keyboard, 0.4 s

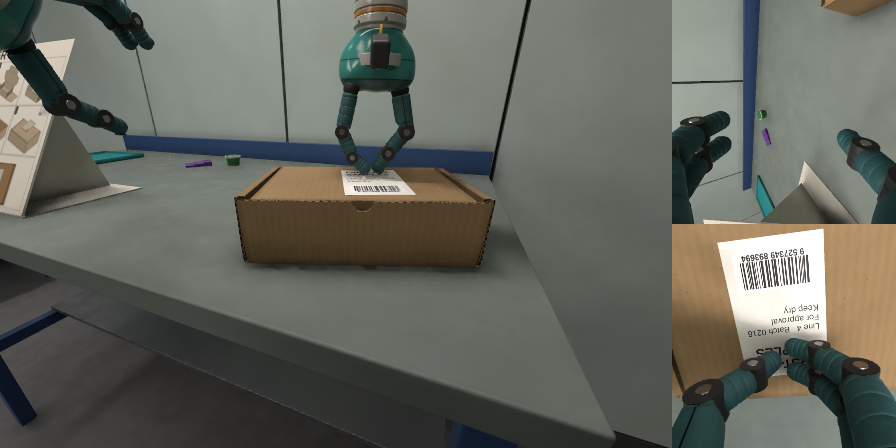R 47 64 380, -2 100 -1, -100 -2 5, 3, tips 0 -11 145, 12 9 146, -12 10 146. L -245 -33 357, 18 50 85, -11 87 -49, 90, tips 0 54 146, 12 -53 147, -12 -53 146. Base. Head 4 22. Camera 155, 0 38 93, 100 0 0

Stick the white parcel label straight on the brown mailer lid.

R> d2 r21 s3 z7 thumb 0 -4 0 index 0 5 0 middle 0 5 0
